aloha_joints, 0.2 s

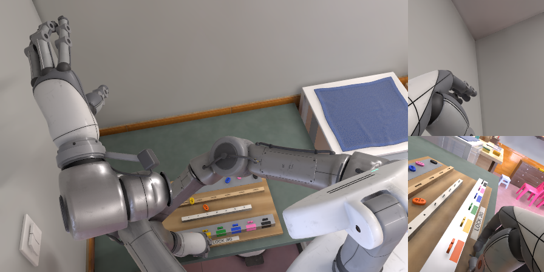R joints 83 -1 -116 53 -74 88 16, 496 26 16, 15 -10 -98, -58 -82 0, 3, tips 18 37 122, 19 65 124, 7 47 80, -10 43 71. L joints 83 10 14 137 17 -102 37, 504 149 852, 77 -62 -17, -35 -19 -92, 104, tips 9 10 133, 25 -112 135, 6 -113 135, -11 -113 131. Torso joints 811. Base. Camera -7 313 1235, 52 -39 -76, -66 -75 -8
[1.455, 0.171, 0.253, 2.399, 0.301, -1.774, 0.650, 1.00, 0.009, 0.010, 0.133, 0.025, -0.112, 0.135, 0.006, -0.113, 0.135, -0.011, -0.113, 0.131, 1.448, -0.016, -2.030, 0.930, -1.292, 1.544, 0.286, 0.02, 0.018, 0.037, 0.122, 0.019, 0.065, 0.124, 0.007, 0.047, 0.080, -0.010, 0.043, 0.071, 0.811, 0.000, 0.000, 0.000]

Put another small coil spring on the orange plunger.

[1.454, 0.171, 0.253, 2.398, 0.302, -1.773, 0.650, 1.00, 0.009, 0.010, 0.133, 0.025, -0.112, 0.135, 0.006, -0.113, 0.135, -0.011, -0.113, 0.131, 1.444, -0.018, -2.032, 0.923, -1.294, 1.542, 0.283, 0.03, 0.018, 0.037, 0.122, 0.019, 0.066, 0.124, 0.007, 0.047, 0.081, -0.010, 0.043, 0.071, 0.811, 0.000, 0.000, 0.000]
